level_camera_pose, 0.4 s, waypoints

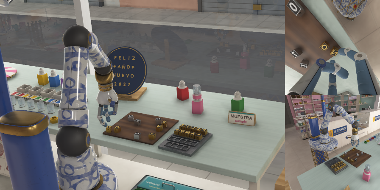R -215 881 1813, 0 100 0, -98 0 20, 36, tips 0 28 103, 23 13 147, -20 12 147. Base. Camera 938, -3 39 92, 100 9 0
R446720703500600500402500520036t500500500i500500500m500500500 B500500500

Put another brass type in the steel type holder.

R447726703499600500402499520036t500500499
